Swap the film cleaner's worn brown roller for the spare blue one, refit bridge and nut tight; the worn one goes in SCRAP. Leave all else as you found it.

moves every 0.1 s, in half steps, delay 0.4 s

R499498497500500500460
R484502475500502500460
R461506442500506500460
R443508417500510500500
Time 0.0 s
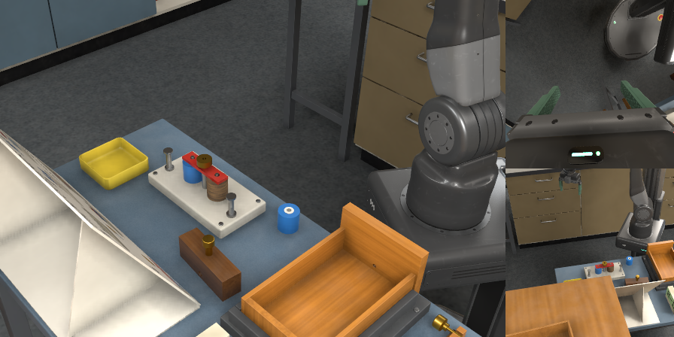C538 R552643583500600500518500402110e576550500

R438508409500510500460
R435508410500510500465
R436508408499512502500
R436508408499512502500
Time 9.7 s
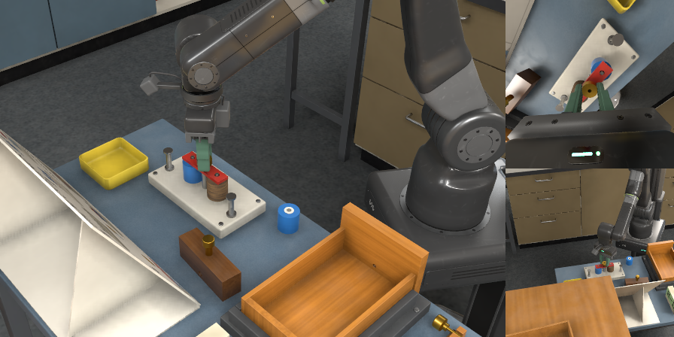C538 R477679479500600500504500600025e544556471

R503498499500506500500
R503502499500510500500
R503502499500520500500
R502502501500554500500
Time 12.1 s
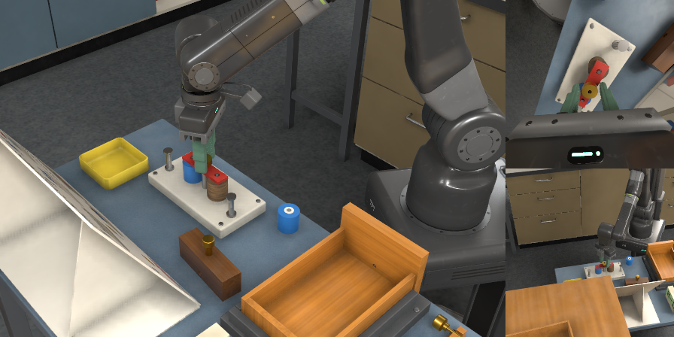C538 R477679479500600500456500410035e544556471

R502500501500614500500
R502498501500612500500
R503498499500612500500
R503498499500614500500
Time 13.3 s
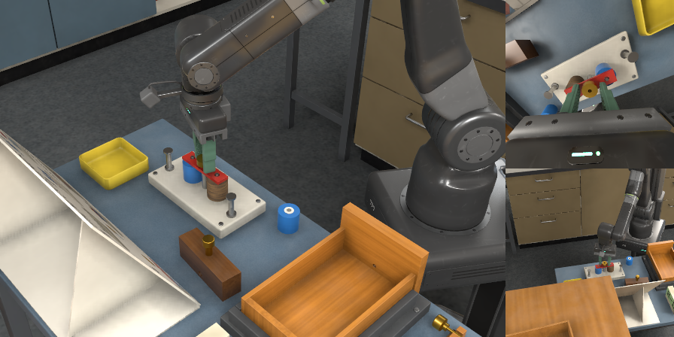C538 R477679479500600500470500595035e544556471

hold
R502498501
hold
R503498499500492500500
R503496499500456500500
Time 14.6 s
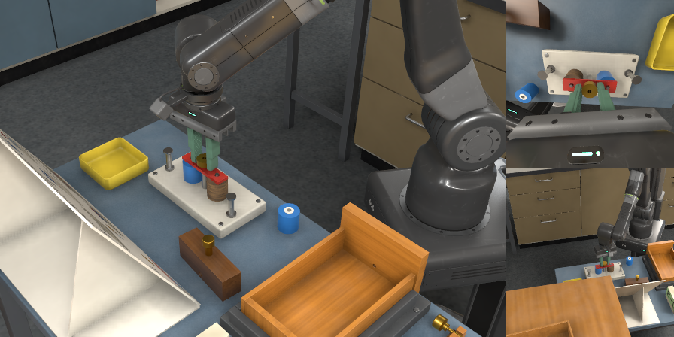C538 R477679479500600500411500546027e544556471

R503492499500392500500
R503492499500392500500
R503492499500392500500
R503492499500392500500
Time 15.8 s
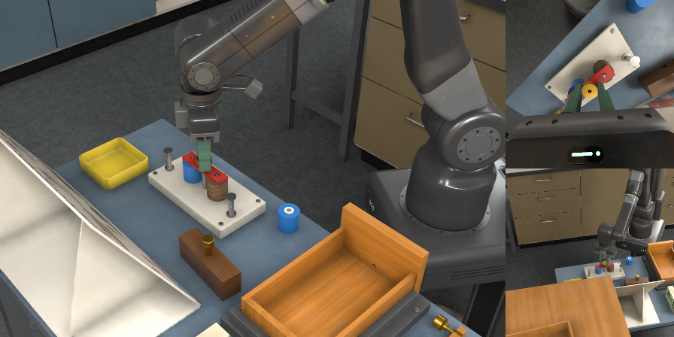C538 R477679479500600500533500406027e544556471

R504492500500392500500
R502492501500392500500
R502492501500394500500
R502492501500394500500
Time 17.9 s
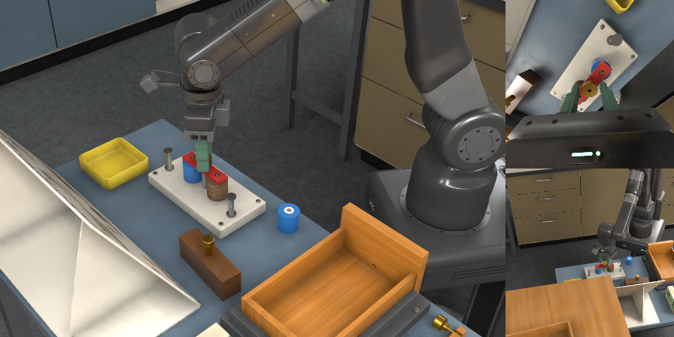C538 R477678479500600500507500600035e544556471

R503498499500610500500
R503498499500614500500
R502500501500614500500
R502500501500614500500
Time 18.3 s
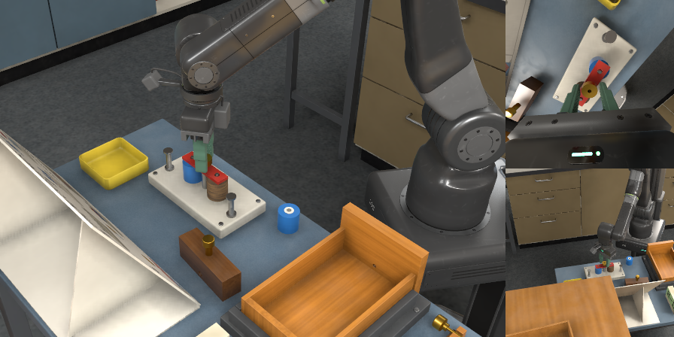C538 R477679479500600500535500594035e544556471

R502498501500612500500
R503498499500612500500
R503498499500614500500
R503498499500614500500
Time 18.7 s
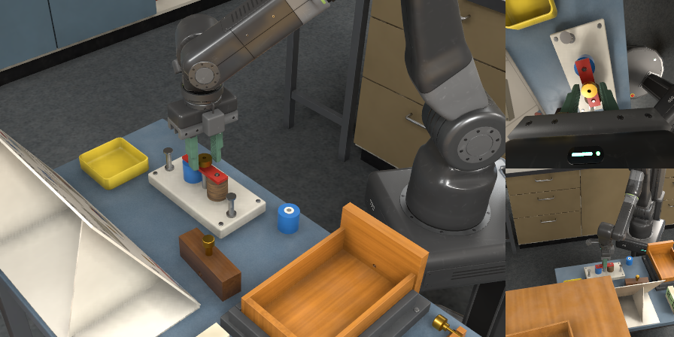C538 R477679479500600500593500537035e544556471

R502498501500614500500
R502500501500614500500
R500500500500612500500
R501498498500612500500
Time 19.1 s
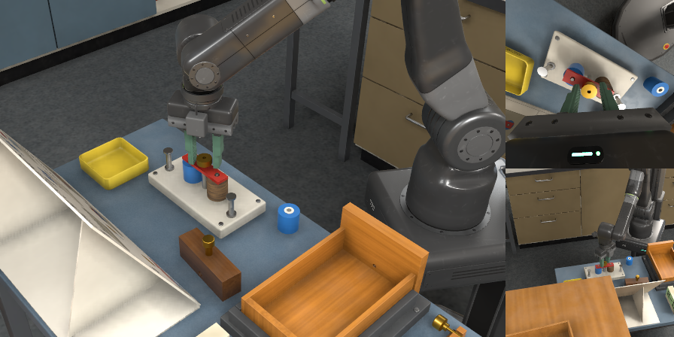C538 R477678479500600500590500456035e544556471

R503498499500614500500
R502498501500614500500
R502498501500614500500
R502498501500614500500
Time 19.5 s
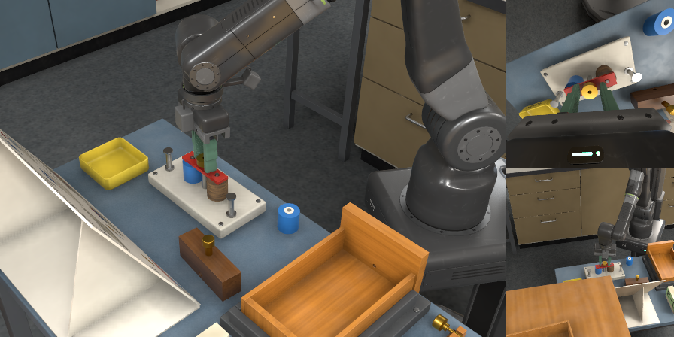C538 R477679479500600500527500404035e544556471

R503500499500612500500
R503500499500612500500
R503498499499614502500
R502498501499614502500
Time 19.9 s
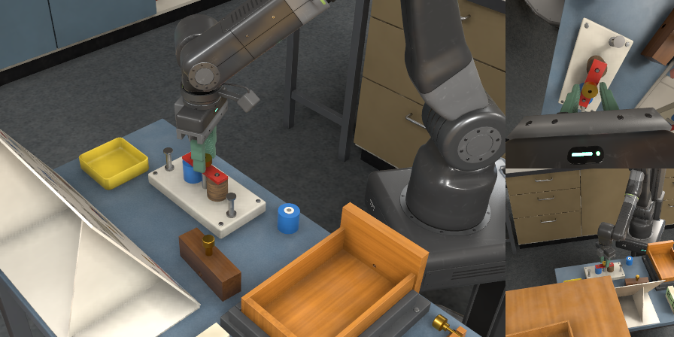C538 R477678479500600500446501416035e544556471

R502498501500614500500
R500500500500612500500
R501500498500612500500
R503498499500614500500
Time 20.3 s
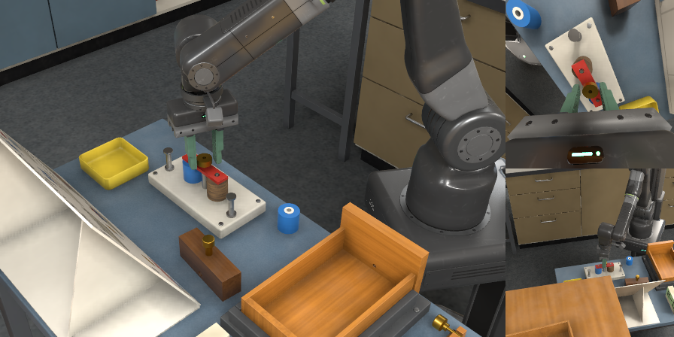C538 R477678479500600500401500483035e544556471

R502498501500614500500
R502498501500606500500
R502498501500566500500
R503498499502524501500
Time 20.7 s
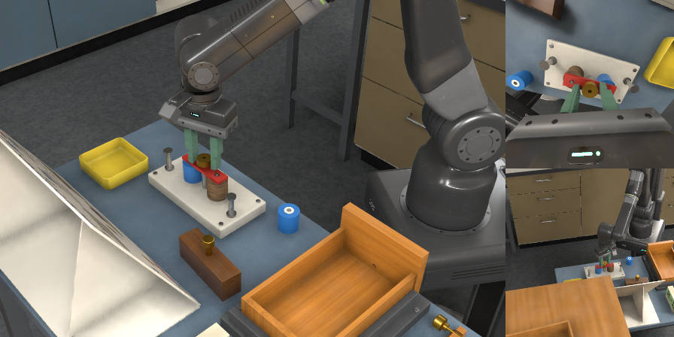C538 R477679479500600500421500562035e544556471

hold
R503500499500500500500
R502500501500500500480
hold
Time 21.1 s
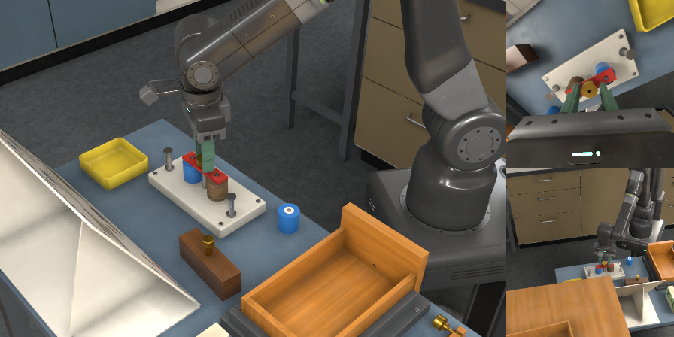C538 R477678479500600500471500596035e544556471

hold
hold
hold
hold
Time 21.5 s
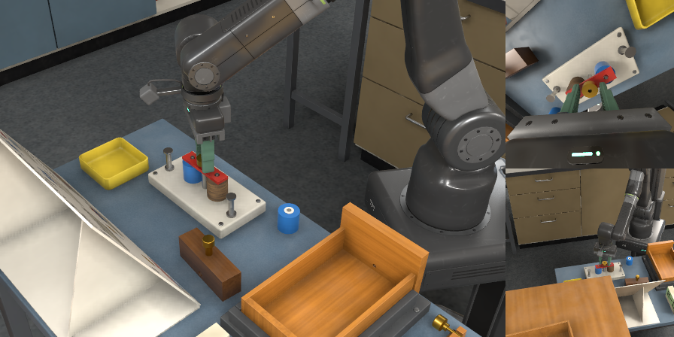C538 R477679479500600500472500596035e544556471

R503498499500492500500
R503498499500456500500
R500496500500416500500
R501496498500396500500
R501494498500394500500
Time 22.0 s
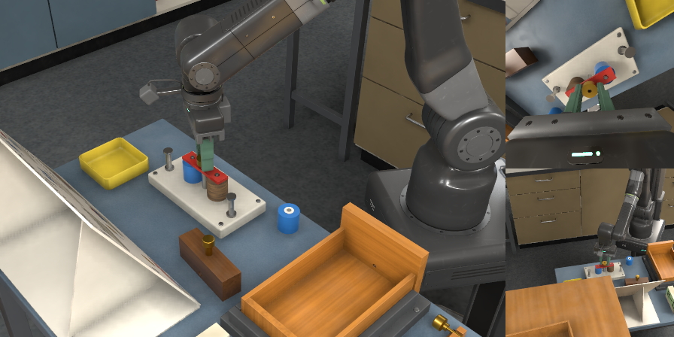C538 R477679479500600500471500596026e544556471

R501494498498394499500
R501492498498392499500
R503492499498392499500
R504492497500392500500
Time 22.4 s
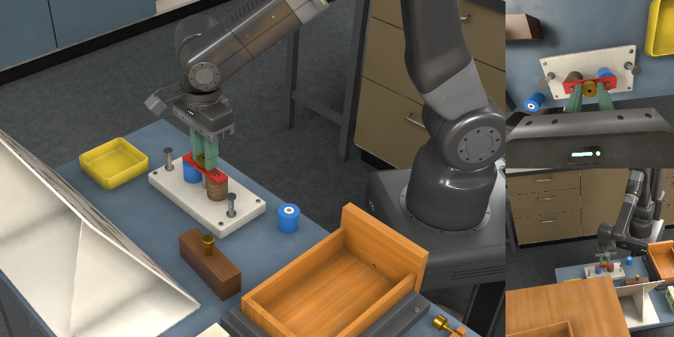C538 R477679479500600500422500562025e544556471

R504492497500392500500
R504492497498392499500
R504492497498392499500
R505492498500392500500
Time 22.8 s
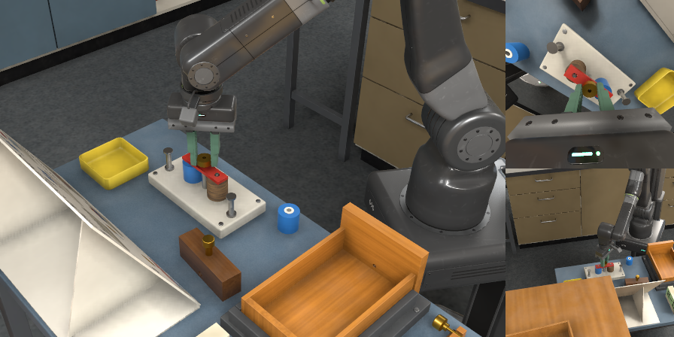C538 R477678479500600500401500488025e544556471

R505492498500394500500
R505492498501394498500
R505492498501392498500
R504492500500392500500
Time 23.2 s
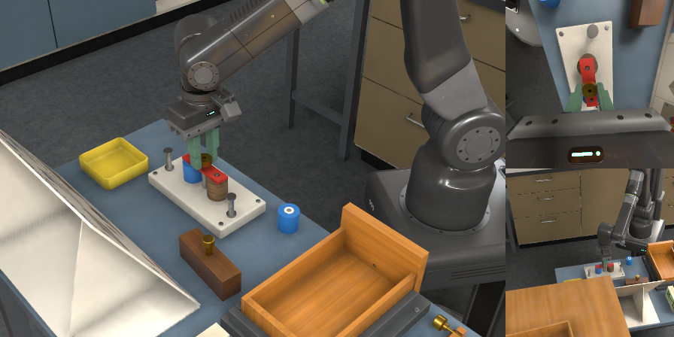C538 R477678479500600500440500420025e544556471

R504492500501392498500
R504492500501392498500
R504492500500392500500
R504492500500392500500
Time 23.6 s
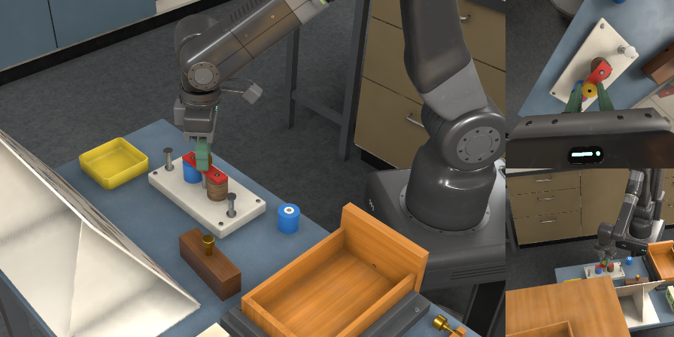C538 R477678479499600500514500401025e544556471

R504492502500392500500
R504492502500394500500
R504492502500394500500
R504492502500392500500
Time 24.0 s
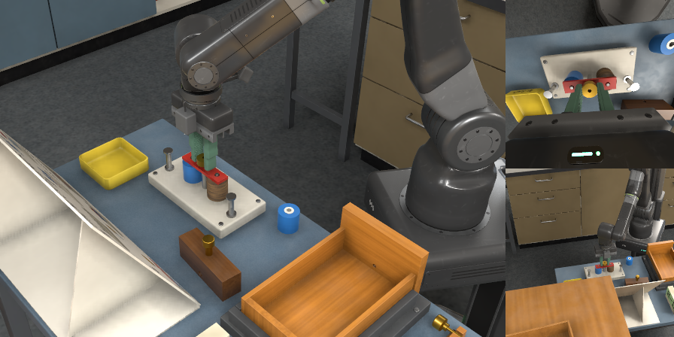C538 R477678479500600500581500441025e544556471

R504492502500392500500
R502492501500392500500
R501492503500392500500
R501492503500392500500
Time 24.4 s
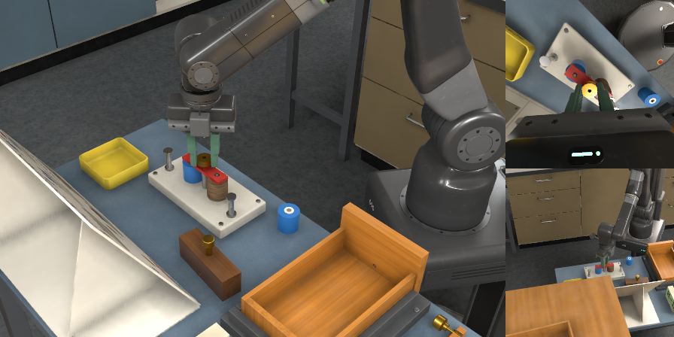C538 R477678479500600500599500516025e544556471

R501492503500392500500
R502492501499400502500
R500492500499438502500
R500492500500476500500
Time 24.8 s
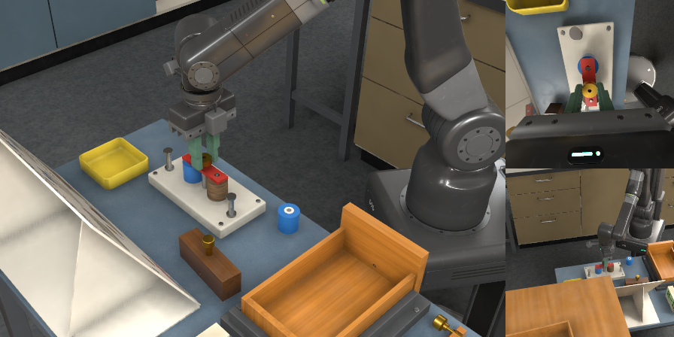C538 R477678479500600500558500582025e544556471

hold
hold
R500494500500504500510
R500494500499506502500
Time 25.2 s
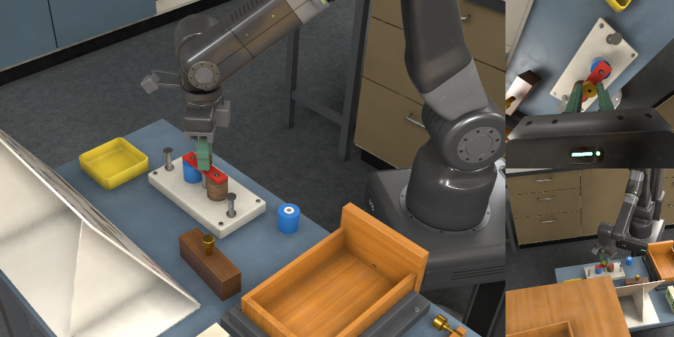C538 R477678479500600500504500600025e544556471

R500496500499506502500
R500496500500508500500
R500498500500510500500
R502500501500520500500
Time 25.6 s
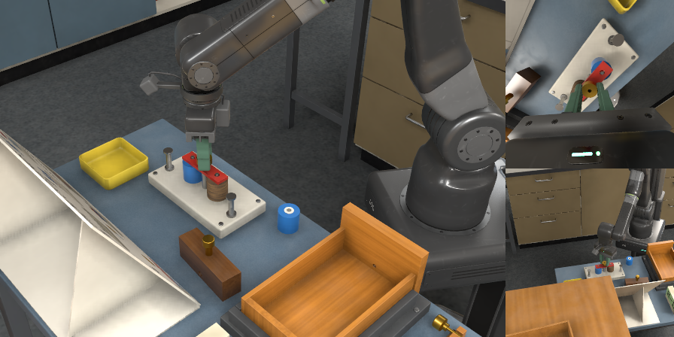C538 R477678479500600500504500600025e544556471

R503500499500556500500
R503500499500592500500
R503500499500610500500
R502500501500614500500
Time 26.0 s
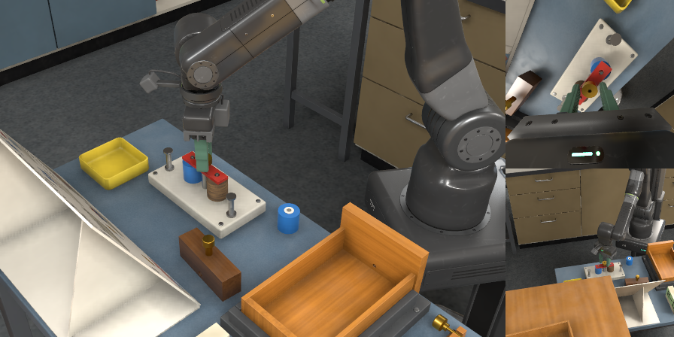C538 R477678479500600500511500599035e544556471

R502498501500614500500
R502498501500612500500
R503498499500612500500
R503498499500614500500
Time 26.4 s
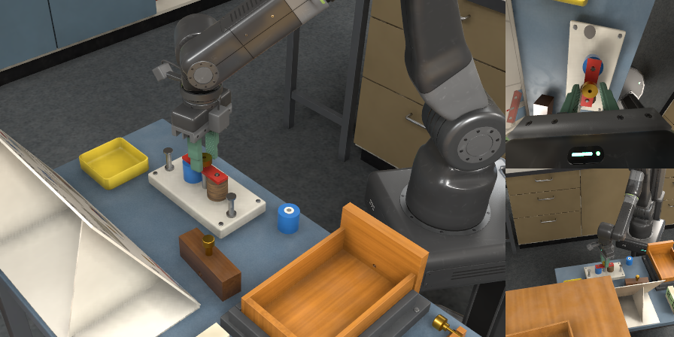C538 R477678479500600500570500571035e544556471

R503498499500614500500
R502500501501614498500
R502500501501614498500
R502498501500612500500
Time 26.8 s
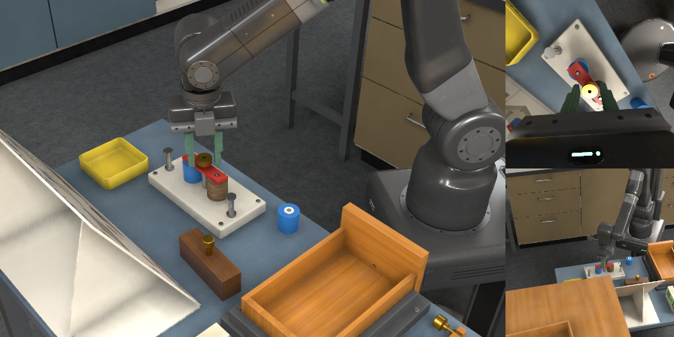C538 R477678479500600500600500496035e544556471

R503498499500612500500
R503498499500614500500
R503500499500614500500
R502498501500614500500
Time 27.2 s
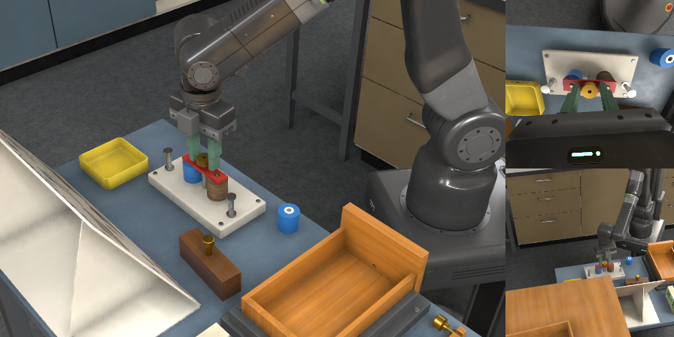C538 R477678479500600500564500423035e544556471

R502498501500614500500
R500498500500612500500
R501500498500612500500
R503500499500614500500
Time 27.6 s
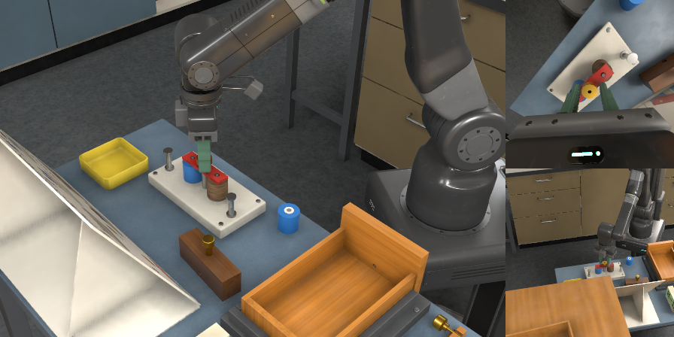C538 R477678479500600500485500401035e544556471

R502498501500614500500
R502498501500614500500
R502498501500614500500
R503498499500612500500
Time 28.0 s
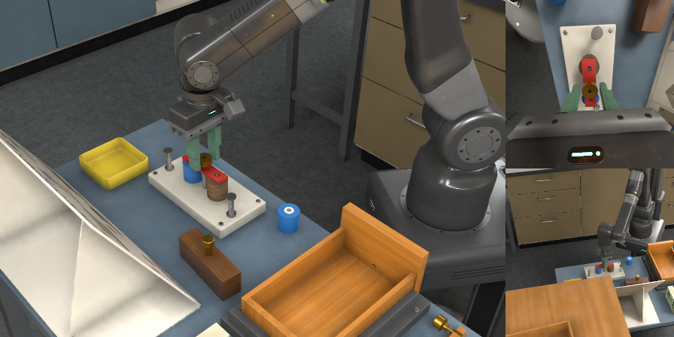C538 R477678479500600500417500445035e544556471

R503498499502612501500
R503500499502614501500
R502500501500614500500
R502498501500606500500
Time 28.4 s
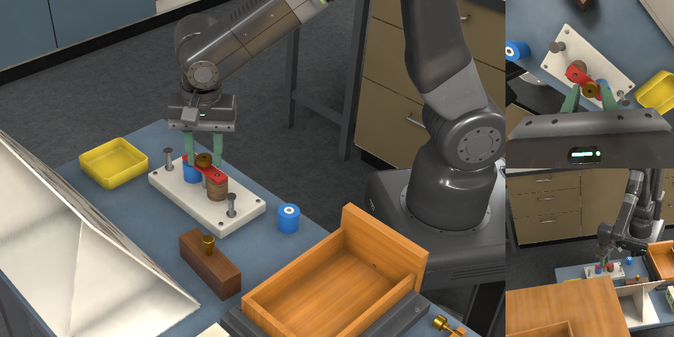C538 R477678479500600500403500525035e544556471

R500498500500566500500
R501498498500524500500
hold
hold
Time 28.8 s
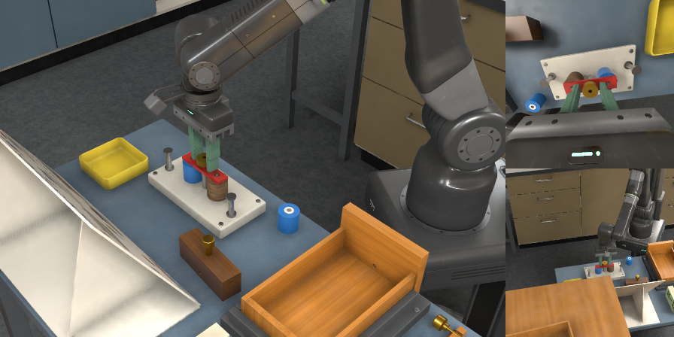C538 R477678479500600500453500588035e544556471

R502500501500500500480
hold
hold
hold
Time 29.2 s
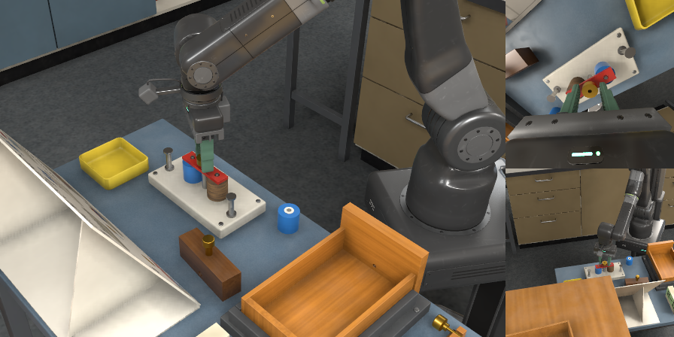C538 R477678479500600500472500596035e544556471

hold
hold
R503498499499492502500
R503496499499456502500
R503496499500416500500
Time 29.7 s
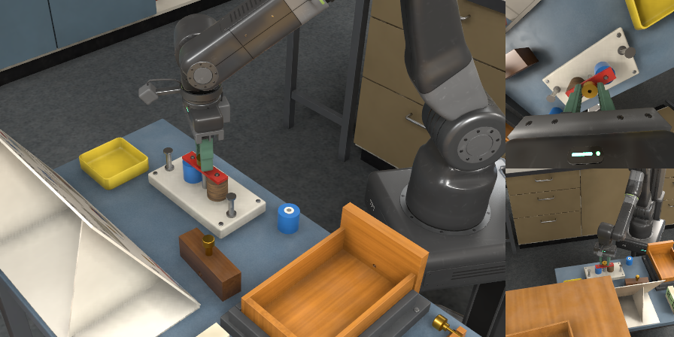C538 R477678479501600500472500596027e544556471

R503494499500396500500
R503494499500392500500
R503492499500392500500
R503492499500392500500
R503492499500394500500
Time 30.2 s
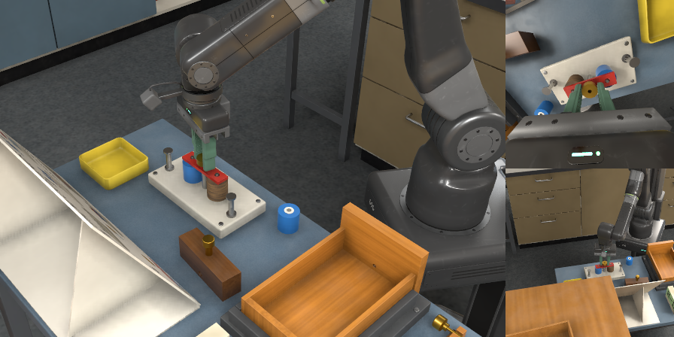C538 R477678479500600500436500576027e544556471

R503492499500394500500
R503492499500392500500
R503492499500392500500
R503492499500392500500
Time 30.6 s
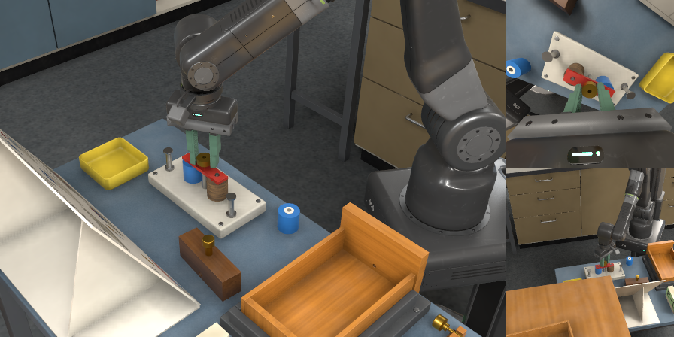C538 R477678479500600500400500507027e544556471

R503492499500392500500
R503492499500392500500
R503492499500392500500
R503492499500392500500
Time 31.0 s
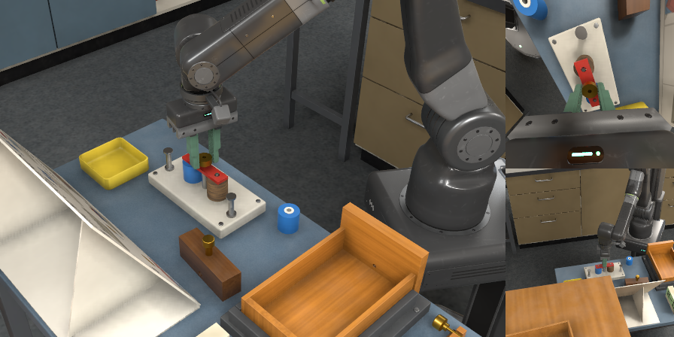C538 R477678479500600500425500434027e544556471

R503492499500394500500
R504492500500394500500
R504492500500392500500
R504492500500392500500
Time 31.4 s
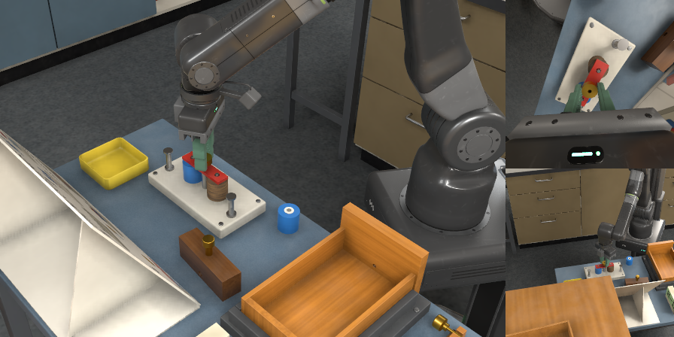C538 R477678479500600500494500400027e544556471

R504492500500392500500
R504492502500392500500
R502492501500392500500
R502492501500394500500
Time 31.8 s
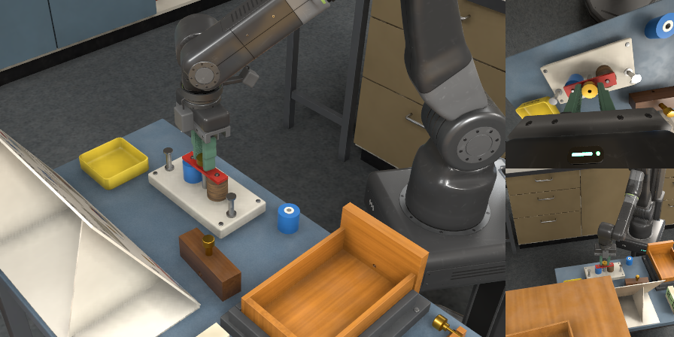C538 R477678479500600500567500426027e545556471

R502492501500394500500
R502492501500392500500
R502492501500392500500
R502492501500392500500
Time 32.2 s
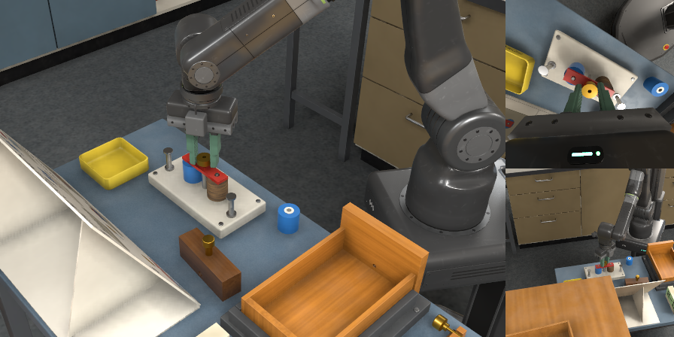C538 R477678479500600500600500496027e545556471

R502492501500392500500
R502492501500392500500
R502492501500400500500
R502492501500436500500
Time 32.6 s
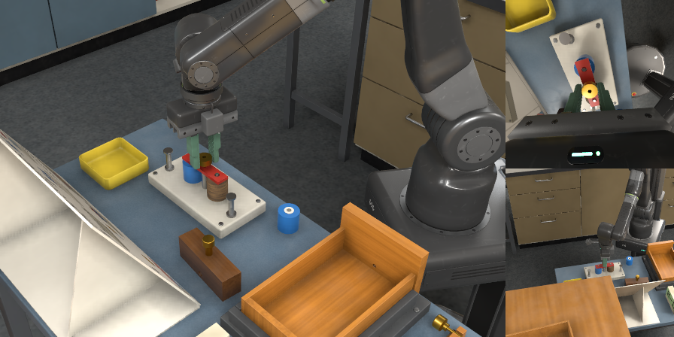C538 R477678479500600500573500568027e544556471

hold
hold
hold
R502492501502502501510
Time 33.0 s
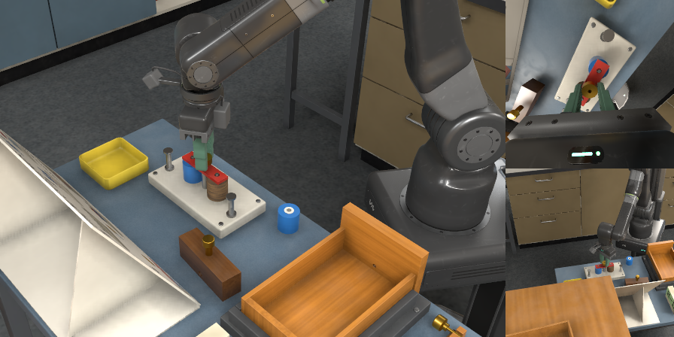C538 R477678479500600500508500600027e544556471

R502494501502504501508
R502494501500506500500
R502496501500506500500
R503502499500506500500
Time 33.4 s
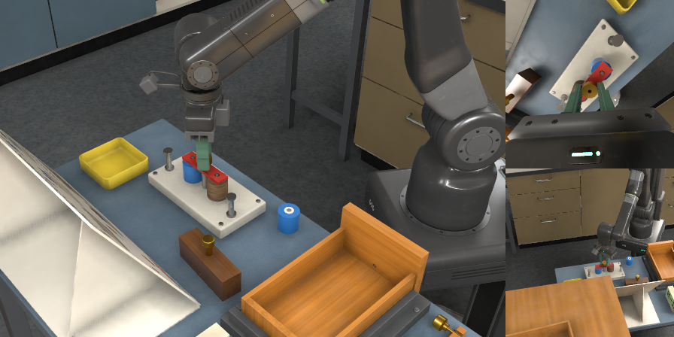C538 R477678479500600500504500600027e544556471

R503504499500512500500
R503500499500540500500
R504498500500574500500
R503498499500596500500
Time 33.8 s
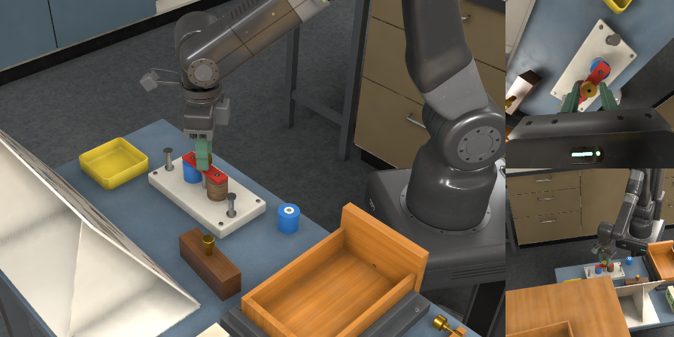C538 R477678479500600500508500600035e544556471

R502500501500608500500
R502500501500612500500
R502500501500614500500
R503498499500614500500
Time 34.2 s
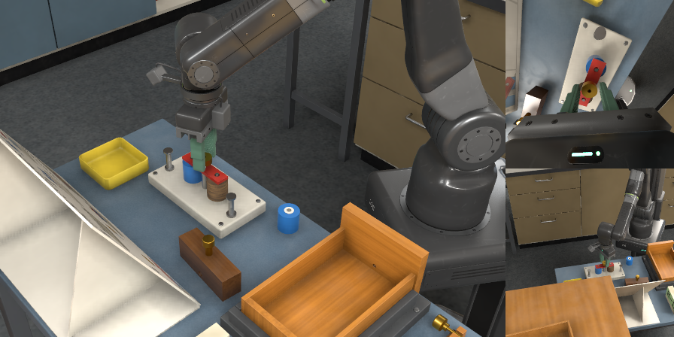C538 R477678479500600500553500585035e545556471

R503498499500614500500
R503498499500612500500
R502498501500612500500
R502498501500614500500
